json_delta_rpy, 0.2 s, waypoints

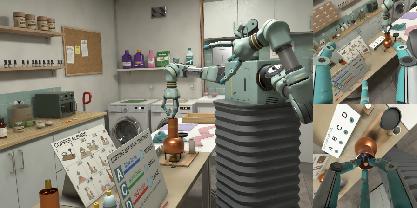R 356 -291 290, 1 -4 -100, -85 52 -3, 23, tips 0 -20 146, 17 10 147, -17 10 147. L 373 262 570, 40 -82 -40, -86 -48 14, 142, tips 0 82 147, 71 -41 147, -71 -41 147. Base. Camera 1023 1321 569, -33 -93 -13, -94 34 -4

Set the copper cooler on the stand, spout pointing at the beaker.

{"right": {"position": {"x": 12.1, "y": -10.5, "z": 34.9}, "rotation": {"roll": -0.9, "pitch": -5.3, "yaw": -7.5}, "grip": 0.40, "thumb": {"thumb_x": 0.0, "thumb_y": -20.0, "thumb_z": 0.0}, "index": {"index_x": 17.0, "index_y": 10.0, "index_z": 0.0}, "middle": {"middle_x": -17.0, "middle_y": 10.0, "middle_z": 0.0}}, "left": {"position": {"x": -0.2, "y": 0.4, "z": 0.0}}, "base": {"forward": 0.1, "left": 0.0, "turn_left": 0.0}}
